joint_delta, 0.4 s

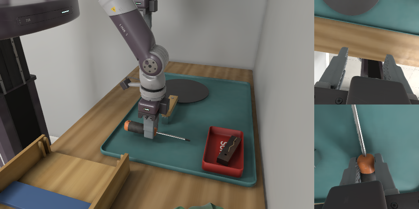R joints -8 70 28 50 7 36 3, 520 -108 38, -6 6 -100, -1 -100 -6, 28. L joints -4 20 27 108 0 25 4, 402 166 253, 0 0 -100, 1 -100 0, 60. Torso joints 912. Base. Camera 713 -659 456, -26 83 -49, 95 30 0

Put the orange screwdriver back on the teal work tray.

R500543487470499501500490 L500503499497500503499500 B500500500
